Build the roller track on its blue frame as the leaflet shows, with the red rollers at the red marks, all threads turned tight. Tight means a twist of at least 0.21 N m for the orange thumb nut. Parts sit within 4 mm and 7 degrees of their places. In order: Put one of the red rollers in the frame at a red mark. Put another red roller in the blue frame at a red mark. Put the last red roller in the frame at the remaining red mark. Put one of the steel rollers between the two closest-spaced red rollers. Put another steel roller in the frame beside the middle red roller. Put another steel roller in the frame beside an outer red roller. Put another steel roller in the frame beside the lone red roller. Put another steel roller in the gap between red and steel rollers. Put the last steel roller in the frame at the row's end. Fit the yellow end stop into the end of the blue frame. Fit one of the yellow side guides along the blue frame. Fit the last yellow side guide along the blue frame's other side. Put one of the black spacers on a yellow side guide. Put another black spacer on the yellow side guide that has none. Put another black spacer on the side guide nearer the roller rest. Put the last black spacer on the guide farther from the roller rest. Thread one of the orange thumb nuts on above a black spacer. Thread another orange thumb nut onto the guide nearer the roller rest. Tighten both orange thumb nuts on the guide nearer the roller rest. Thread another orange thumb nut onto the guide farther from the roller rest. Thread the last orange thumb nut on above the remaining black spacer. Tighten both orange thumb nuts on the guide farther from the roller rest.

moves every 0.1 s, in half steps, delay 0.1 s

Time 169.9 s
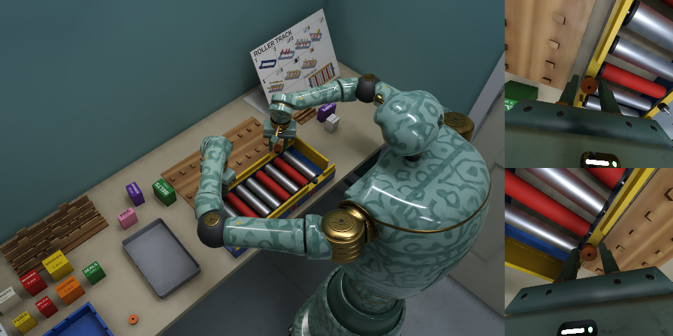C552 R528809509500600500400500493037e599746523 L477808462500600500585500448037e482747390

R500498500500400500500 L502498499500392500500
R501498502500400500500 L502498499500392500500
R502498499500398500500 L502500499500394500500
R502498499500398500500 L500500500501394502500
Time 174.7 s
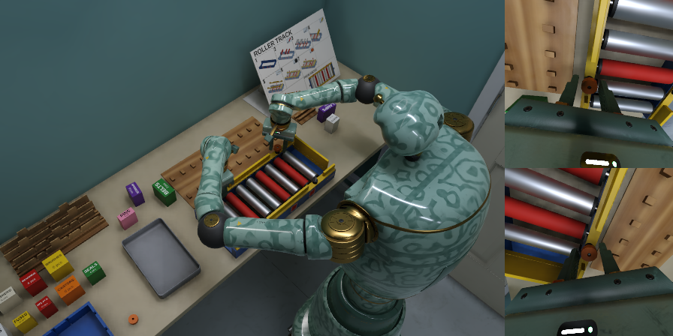C552 R528809509500600500403500525037e599747523 L478808462500600500563500422037e482748390

R502498499500506500485 L501500497500508500485
R500498500500536500500 L502498499500544500500
R502500499500570500500 L500498500500582500500
R502500499500584500500 L500498500500598500500
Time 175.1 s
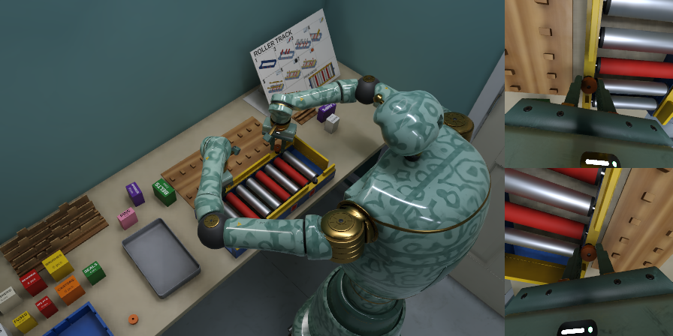C552 R528809509500600500410500543027e599749523 L478808462500600500544500410026e482750390

R502500499500586500494e501526495 L500498500500602500495
R502500499500586500500 L500498500502602499500
R502500499498586501500 L501498502502604499500
R502500499498584501500 L501498502500604500500
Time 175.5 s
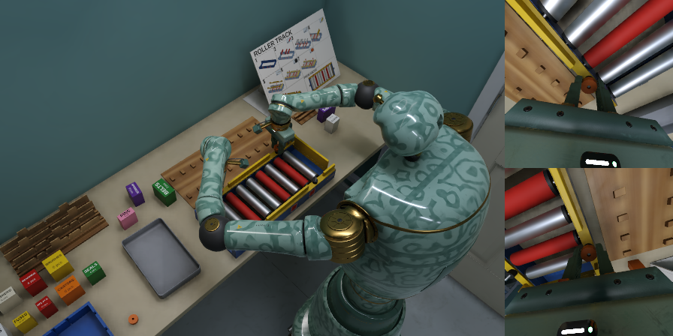C552 R528809509500600501455499589026e599754522 L477808462501600500468500405026e483753390

R502500499498572501510 L501498502500604500500
R502500499500504500500 L501498502502602499500
R502500499500432500500 L501498502502602499500
R502498499500400500500 L501498502502602499500
